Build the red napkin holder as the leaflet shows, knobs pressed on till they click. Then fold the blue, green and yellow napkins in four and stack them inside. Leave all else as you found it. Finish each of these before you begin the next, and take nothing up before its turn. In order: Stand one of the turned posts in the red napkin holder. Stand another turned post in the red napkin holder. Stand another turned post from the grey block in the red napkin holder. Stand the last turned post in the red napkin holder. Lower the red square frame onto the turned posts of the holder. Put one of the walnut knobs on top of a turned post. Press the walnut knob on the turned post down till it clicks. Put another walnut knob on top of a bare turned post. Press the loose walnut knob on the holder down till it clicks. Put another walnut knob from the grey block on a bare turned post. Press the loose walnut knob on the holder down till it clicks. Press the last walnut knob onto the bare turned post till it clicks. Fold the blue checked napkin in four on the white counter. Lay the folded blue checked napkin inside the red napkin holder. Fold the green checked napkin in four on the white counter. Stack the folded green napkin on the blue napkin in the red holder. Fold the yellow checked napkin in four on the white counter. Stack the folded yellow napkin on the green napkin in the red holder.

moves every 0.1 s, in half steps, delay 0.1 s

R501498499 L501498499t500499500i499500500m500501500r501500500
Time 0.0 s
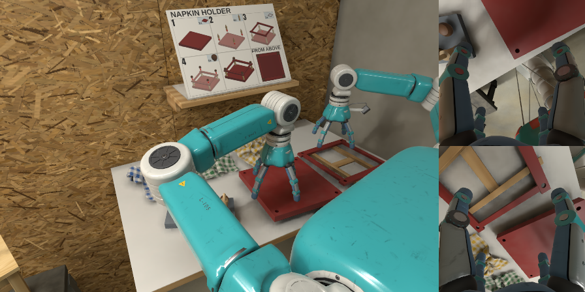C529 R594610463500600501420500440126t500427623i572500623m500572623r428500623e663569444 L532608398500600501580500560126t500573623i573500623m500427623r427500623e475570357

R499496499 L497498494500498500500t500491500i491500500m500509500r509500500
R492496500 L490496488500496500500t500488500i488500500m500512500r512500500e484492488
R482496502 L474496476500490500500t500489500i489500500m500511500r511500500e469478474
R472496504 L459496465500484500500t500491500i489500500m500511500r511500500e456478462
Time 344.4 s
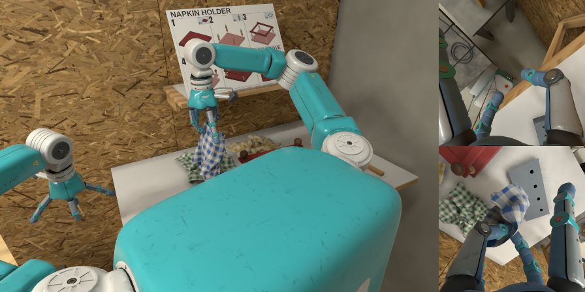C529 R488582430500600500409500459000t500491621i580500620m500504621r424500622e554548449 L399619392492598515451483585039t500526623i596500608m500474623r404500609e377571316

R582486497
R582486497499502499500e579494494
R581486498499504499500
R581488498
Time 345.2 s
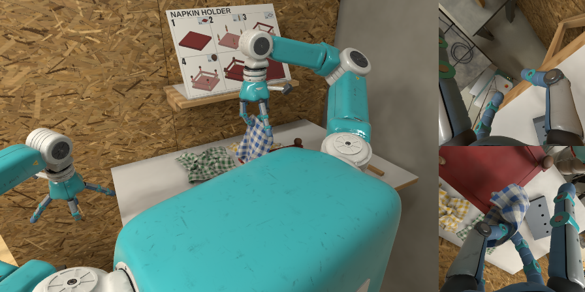C529 R526578431499600500408499462000t500491621i581500620m500504621r424500622e593548444 L399618392492598515451483585039t500526623i596500608m500474623r404500609e377571316

R579506518500502497500
R576508521
R570508518500502500500
R563506517
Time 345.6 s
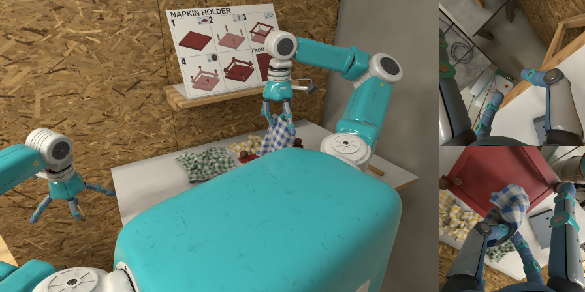C529 R540580435500600500407500463000t500491621i581500620m500504621r424500622e606551438 L399618392492598515451483585039t500526623i596500608m500474623r404500609e377571316

R552506515
R540504513
R529502507
R519500503
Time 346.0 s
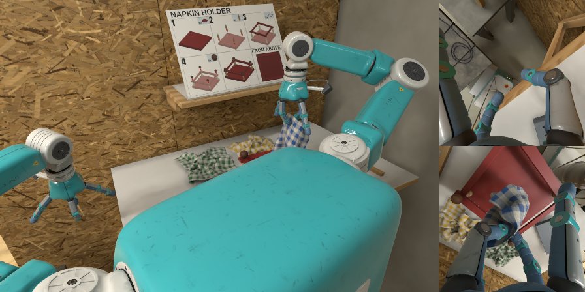C529 R551582438500600500407500463000t500491621i581500620m500504621r424500622e619552428 L399618392492598515451483585039t500526623i596500608m500474623r404500609e377571316

hold
hold
hold
hold
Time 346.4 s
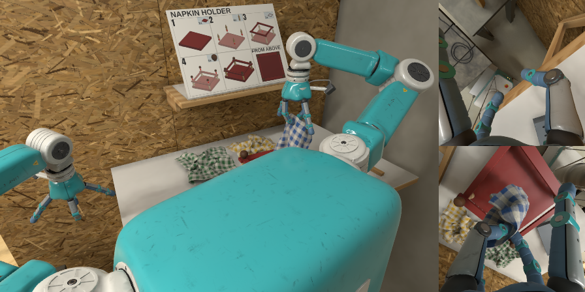C529 R552582439500600500407500463000t500491621i581500620m500504621r424500622e620553427 L399618392492598515451483585039t500526623i596500608m500474623r404500609e377571316

hold
hold
hold
hold
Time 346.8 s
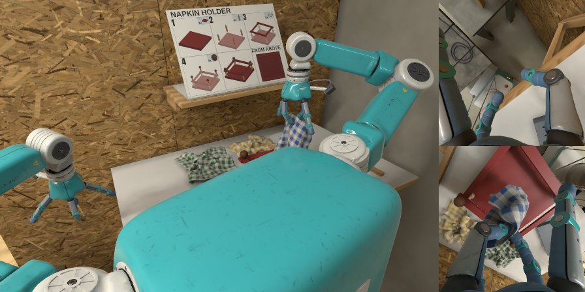C529 R552582439500600500407500463000t500491621i581500620m500504621r424500622e619553427 L399618392491598515451483585039t500526623i596500608m500474623r404500609e377571316

hold
hold
hold
hold
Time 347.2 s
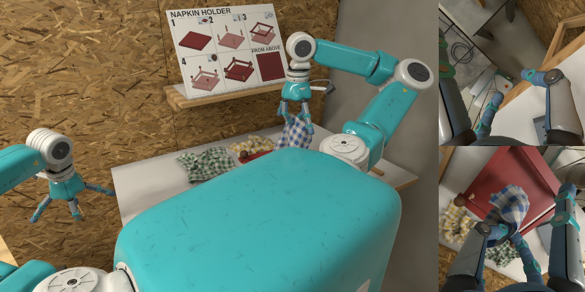C529 R552582439500600500407500463000t500491621i581500620m500504621r424500622e619553427 L399618392491598515451483585039t500526623i596500608m500474623r404500609e377571316

hold
hold
hold
hold
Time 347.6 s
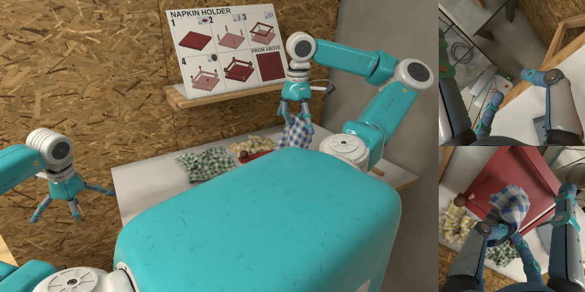C529 R552582439500600500407500463000t500491621i581500620m500504621r424500622e619553427 L399618392491598515451483585039t500526623i596500608m500474623r404500609e377571316

hold
hold
Ri504500497r503500501
Ri503500498r504500500
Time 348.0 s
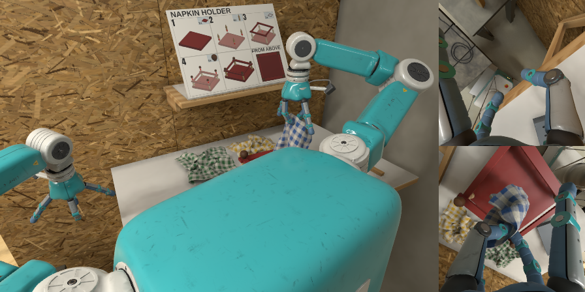C529 R552582439500600500407500463000t500491621i581500620m500504621r425500622e619553427 L399618392491598515451483585039t500526623i596500608m500474623r404500609e377571316

Rr504500500
Rr505500500
Rr507500501
Rr508500501
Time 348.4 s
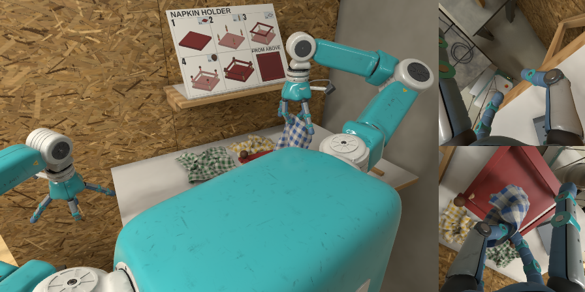C529 R552582439500600500407500463000t500491621i582500620m500504621r431500623e619553427 L399618392491598515451483585039t500526623i596500608m500474623r404500609e377571316

Rr508500500
Rr507500500
hold
hold
